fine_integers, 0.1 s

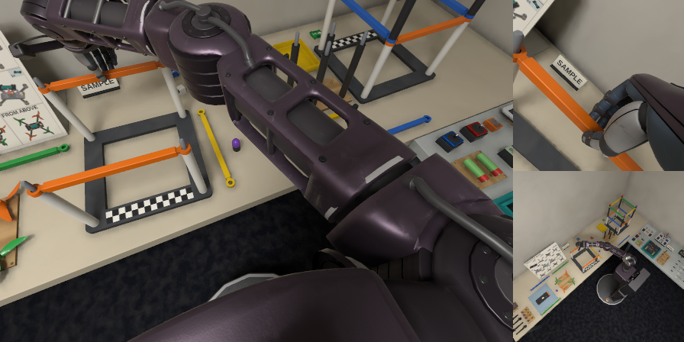R 664 108 952, 0 0 -100, 100 6 0, 9, tips 13 27 104, 18 50 105, 4 48 105, -11 46 101, -22 47 91. Base. Head -23 60. Camera 112 -26 1327, 45 -19 -87, -39 -92 0
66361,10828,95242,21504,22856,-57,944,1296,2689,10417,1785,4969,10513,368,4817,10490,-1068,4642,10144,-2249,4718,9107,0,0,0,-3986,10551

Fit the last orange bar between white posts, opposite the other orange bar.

66369,10832,95252,21508,22857,-57,0,1197,3289,10217,1785,4770,10413,368,4618,10391,-1068,4542,10144,-2249,4618,9107,14,12,3,-3986,10551
